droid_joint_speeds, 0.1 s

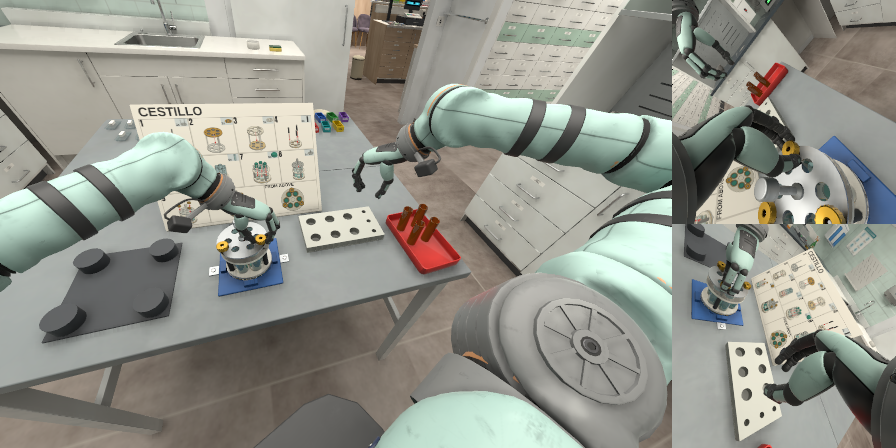R joints 105 122 -92 130 116 -59 26, 397 -371 202, 0 0 -100, 94 34 0, 28, tips 13 19 104, 20 60 105, 5 59 105. L joints 97 17 -72 66 137 -75 -29, 469 -148 116, 0 0 -100, 36 93 0, 15, tips 14 -26 104, 21 -54 105, 5 -54 105. Torso joints 223. Base. Camera 139 -55 498, 52 -47 -71, -60 -80 9

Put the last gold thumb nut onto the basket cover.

[0.00, 0.00, 0.00, 0.00, 0.00, 0.00, 0.00, 0.65, 0.000, 0.000, 0.000, 0.000, 0.000, 0.000, 0.000, 0.000, 0.000, 0.00, 0.00, 0.00, 0.00, 0.00, 0.00, 0.00, 1.00, 0.004, 0.039, 0.015, 0.012, -0.022, 0.013, 0.001, -0.019, 0.007, 0.000, 0.000, 0.000, 0.00]
